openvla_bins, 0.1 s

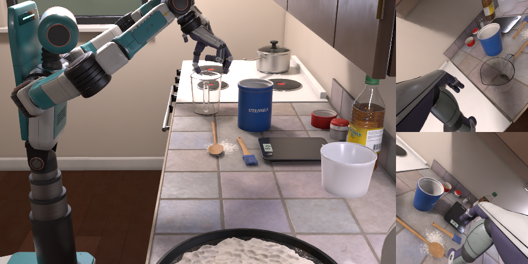R 42 -190 1422, 0 93 37, 100 -2 4, 67, tips 15 7 122, 24 89 123, 6 88 123, -9 32 79, -18 32 71. L -6 -363 1883, -15 90 41, -97 -21 11, 67, tips 15 -7 122, 23 -89 123, 6 -88 123, -8 -32 78, -18 -32 71. Camera 1519, -1 -93 -37

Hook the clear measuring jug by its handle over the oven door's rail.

140 145 122 128 126 128 148 128 128 128 128 128 128 128 129 128 128 128 128 128 128 128 138 139 113 129 132 136 137 128 128 128 128 131 128 128 131 128 128 128 128 128 128 128
